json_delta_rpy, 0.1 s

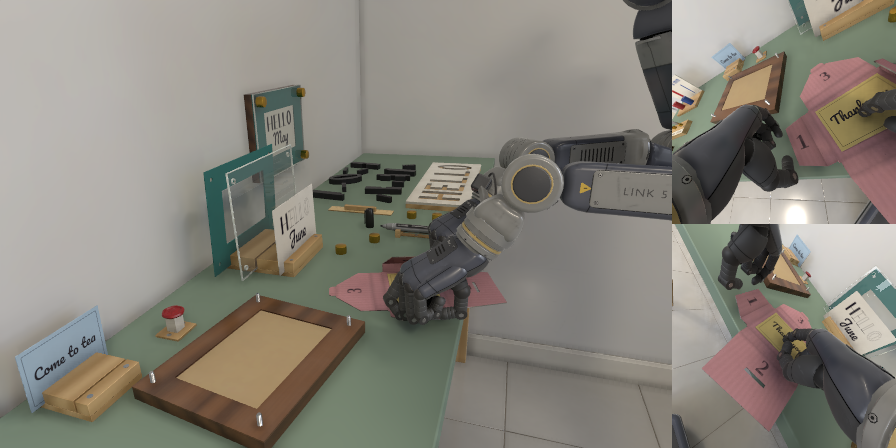R 359 59 823, 9 6 -99, 80 59 11, 0, tips 33 78 95, 29 110 121, 6 40 64, -10 38 58, -22 38 55. L 363 226 837, 2 -7 -100, -93 -36 1, 18, tips 17 -23 106, 17 -70 107, 6 -44 74, -10 -40 66, -22 -39 60. Base. Camera 256 796 1201, 36 -86 -35, -93 -37 -4

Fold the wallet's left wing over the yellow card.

{"left": {"position": {"x": -0.4, "y": 0.8, "z": -3.5}}}
